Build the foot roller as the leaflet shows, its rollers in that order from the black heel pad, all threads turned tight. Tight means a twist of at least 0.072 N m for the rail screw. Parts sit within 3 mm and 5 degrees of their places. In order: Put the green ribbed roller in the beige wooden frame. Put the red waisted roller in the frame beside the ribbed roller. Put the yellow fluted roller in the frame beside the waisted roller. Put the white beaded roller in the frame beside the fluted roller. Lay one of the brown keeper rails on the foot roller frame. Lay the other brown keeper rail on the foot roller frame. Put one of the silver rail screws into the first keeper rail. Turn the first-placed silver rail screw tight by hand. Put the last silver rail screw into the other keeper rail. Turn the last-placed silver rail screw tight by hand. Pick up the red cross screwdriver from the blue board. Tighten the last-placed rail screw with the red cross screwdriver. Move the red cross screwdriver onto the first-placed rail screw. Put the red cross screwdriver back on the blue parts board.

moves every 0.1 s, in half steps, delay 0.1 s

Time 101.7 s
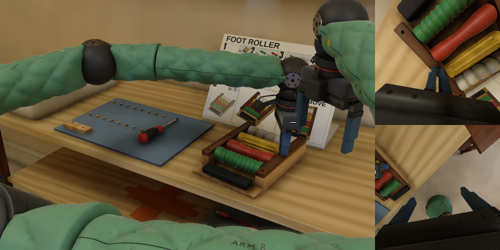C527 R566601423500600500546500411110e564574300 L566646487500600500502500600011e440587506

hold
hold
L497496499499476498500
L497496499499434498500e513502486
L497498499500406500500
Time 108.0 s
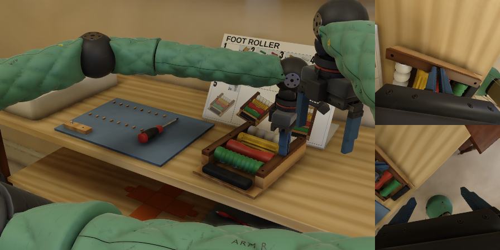C527 R566601423500600500546500411110e564573300 L566646487500600500439500421007e440582506

L497496499502600499500e515518485
L497496499500602500500
L497496499500604500500e517518484
L497496499500602500500
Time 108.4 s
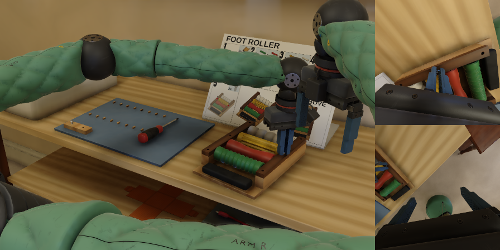C527 R566601423500600500546500411110e564574300 L566646487500600500401500486007e440585506

L497496499502602499500e513514486
L497496499502602499500
L497496499500602500500e515518485
L497496499498602501500
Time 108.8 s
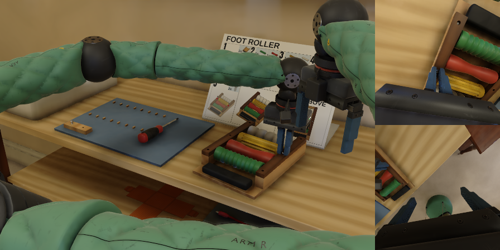C527 R566601423500600500546500411110e564573300 L566646487500600501420500560007e440586506

L497496499500604500500e515516485
L497496499499602498500
L497496499499578498500e511510487
L497494499500536500500
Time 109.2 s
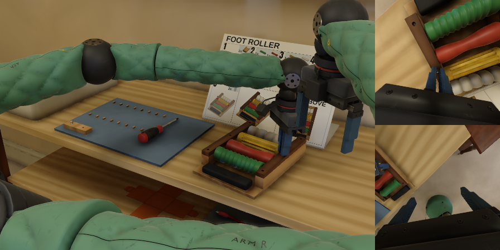C527 R566601423500600500546500411110e564573300 L566646487500600500486500599007e440587506

hold
hold
hold
L497494499499500498510
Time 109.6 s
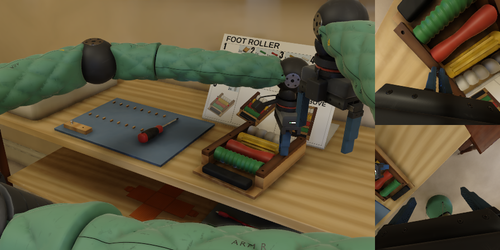C527 R566601423500600500546500411110e564574300 L566646487499600500502500600007e440587506

L497494499499500498506
hold
L497496499
hold
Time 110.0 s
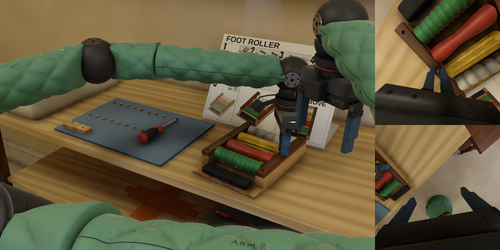C527 R566601423500600500546500411110e564574300 L566646487500600500502500600013e440587506

hold
L497498499500476500500
L497496499500434500500
L497496499500406500500e512506484
L497496499500398500500
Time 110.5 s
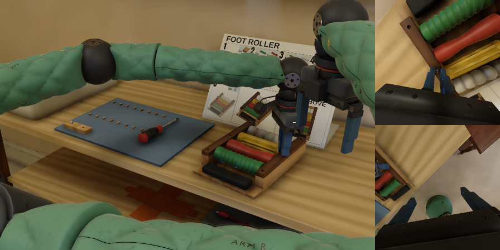C527 R566601423500600500546500411110e564574300 L566646487500600500479500598013e440587506

L497496499500398500500e517506484
L497496499500396500500
L496496500500396500500e517502484
L496500500500396500500
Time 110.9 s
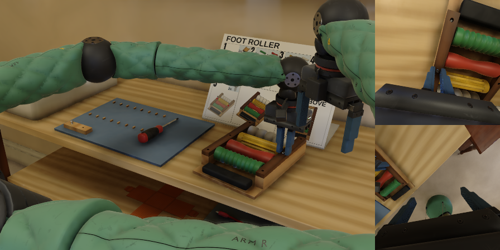C527 R566601423500600500546500411110e564573300 L566646487500600500416500554013e440586506

L497496499502398499500e512500484
L497494499500398500500
L497494499500396500500
L497498499500394500500e516504483
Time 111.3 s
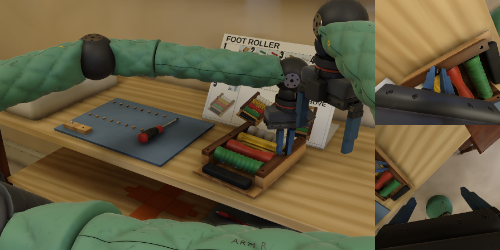C527 R566601423500600500546500411110e564574300 L566646487500600500402500479013e440584506

L497498499500396500500
L497496499500396500500e516504483
L497496499500398500500
L497494499500398500500e516504483
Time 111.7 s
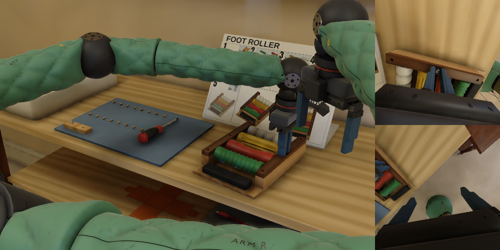C527 R566601423500600500546500411110e564574300 L566646487500600500439500421013e440583505

L497496499499398498500e512496484
L496496500499396498500
L496496500500396500500
L497496499500396500500e517502482
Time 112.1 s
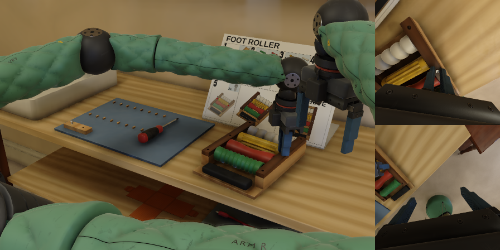C527 R566601423500600500546500411110e564574300 L566646487500600500523500403013e440580505

L499496498500400500500
L497496499500398500500e516504483
L496498500500422500500
L496496500500462500500
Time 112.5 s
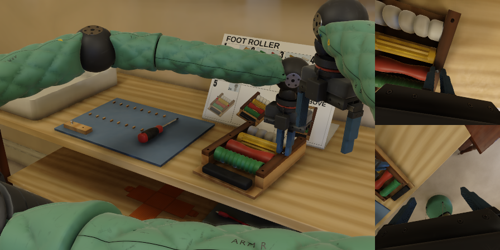C527 R566601423500600500546500411110e564574300 L566646487500600500585500448013e440578504

hold
L497496499
hold
L497496499500500500486
hold
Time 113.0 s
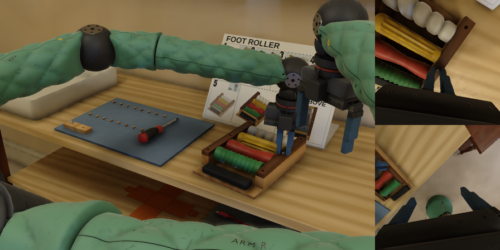C527 R566601423500600500546500411110e564573300 L566646487499600500593500463013e440578504

hold
hold
hold
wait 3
L497496499501524497500
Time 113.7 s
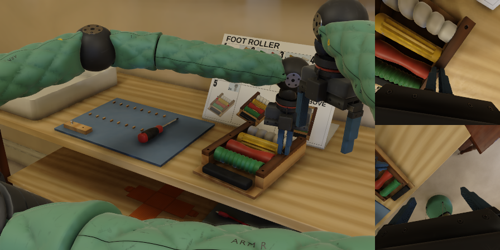C527 R566601423500600500546500411110e564573300 L566646487499600500593501463007e440578504

L497496499499566498500e512518489
L497496499500594500500
L497496499500602500500e514526488
L497496499500606500500
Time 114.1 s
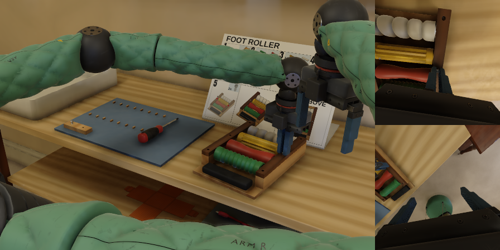C527 R566601423500600500546500411110e564574300 L566646487500600500561500421007e440579505

L497496499500604500500e513520486
L497496499500604500500
L497496499500602500500e516524487
L497496499500604500500
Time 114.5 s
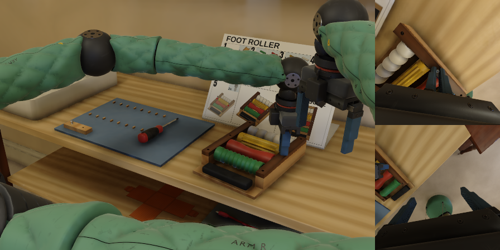C527 R566601423500600500546500411110e564574300 L566646487500600500496500400007e440581505

L497496499499606498500e514520488
L497496499499604498500
L497496499500606500500e515518485
L497496499500604500500
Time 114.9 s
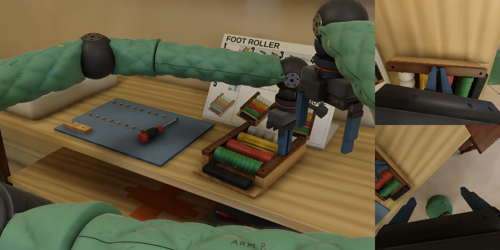C527 R566601423500600500546500411110e564574300 L566646487500600500419500441007e440583506

L497496499500602500500e517518484
L497496499500604500500
L496496497500604500500e515520485
L496496497499582498500
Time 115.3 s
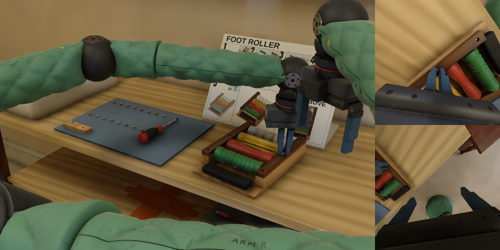C527 R566601423500600500546500411110e564573300 L566646487500600500401500516008e440585506

L497496499499540498500
hold
hold
L497496499502500499513
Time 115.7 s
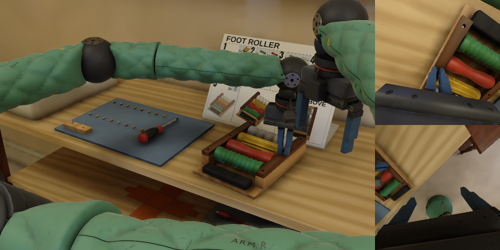C527 R566601423500600500546500411110e564573300 L566646487500600499409500542007e440586506

hold
hold
hold
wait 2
L494464501500498500500
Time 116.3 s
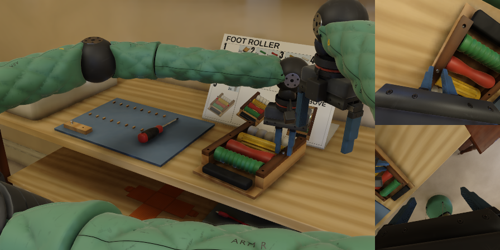C527 R566601423500600500546500411110e564573300 L566646487500600500409500542020e440586506

L484436504500494500500e503474494
L452448517500482500500e477476524
L421480531500470500500e447492553
L407496538500464500500e434502563
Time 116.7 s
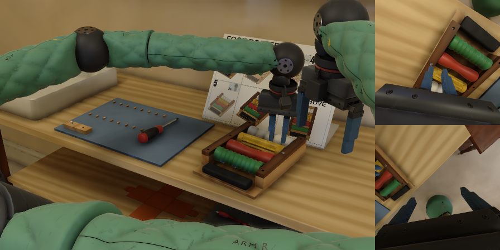C527 R566601423500600501546501411110e564573300 L559637490500600501406500533020e435580510

L403502539498462501500e427502562
L403504536498462501500e428502557
L403502536498460501500e425502554
L405500535498462501500e426502549
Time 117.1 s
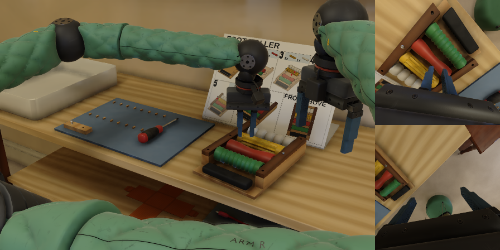C527 R566601423500600500546500411110e564574300 L539638498501600500400500505020e417578525

L406500537500462500500
L406502537500462500500
L404502538498462501500e425504538
L408502536499462503500e428500532
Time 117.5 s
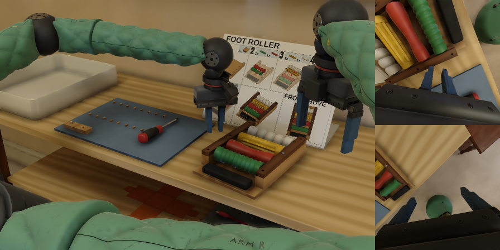C527 R566601423500600500546500411110e564574300 L519639506501600500403501476020e397577537

L404500538499462503500e421500531
L403502536498462501500e422504528
L406502537500462500500e417506527
L406502537500462500500e421506522
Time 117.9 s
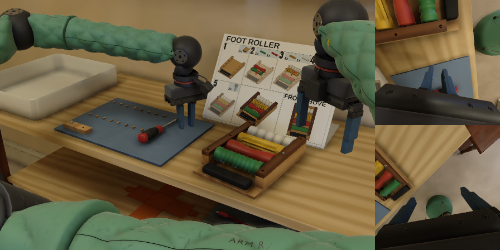C527 R566601423500600500546500411110e564574300 L498639514500600500414500449020e378575544

L404500538498462501500e419504518
L405500535498462501500e417504515
L408502536500464500500e418506512
L408502536500464500500e421508509
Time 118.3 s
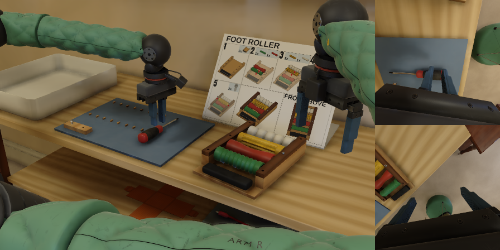C527 R566601423500600500546500411110e564574300 L478640522501600500432500427020e357575549

L406500537498462501500e412506506
L405500535498462501500e415510502
L404500538501462502500e411510500
L406502537501464502500e414510496
